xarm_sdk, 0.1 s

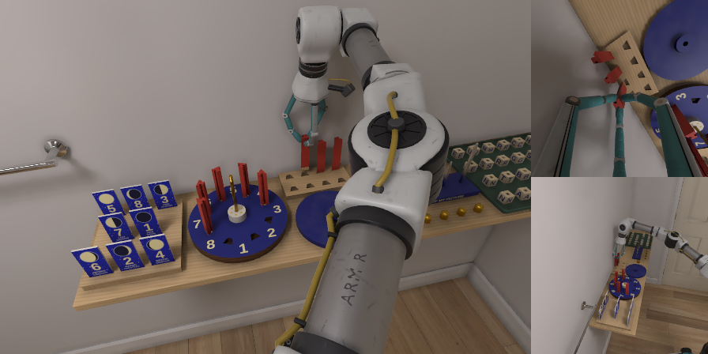R 755 -523 133, 20 -2 -98, -42 90 -10, 9, tips 0 -11 198, 7 5 199, -11 7 199. Base. Camera 101 -262 592, 75 -17 -64, -27 -96 -7
arm.set_servo_cartesian([755.3, -523.5, 133.5, -173.9, 10.1, -154.0])
arm.set_gripper_position(42)
arm.move_thumb(0.0, -10.5, 198.5)
arm.move_index(7.4, 4.7, 199.1)
arm.move_middle(-11.2, 6.5, 198.7)
base.move(0.0, 0.0, 0.0)

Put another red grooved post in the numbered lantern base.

arm.set_servo_cartesian([755.4, -522.9, 144.8, -173.9, 10.1, -154.0])
arm.set_gripper_position(77)
arm.move_thumb(0.0, 8.0, 191.3)
arm.move_index(-17.0, -10.2, 186.6)
arm.move_middle(13.8, -7.2, 187.5)
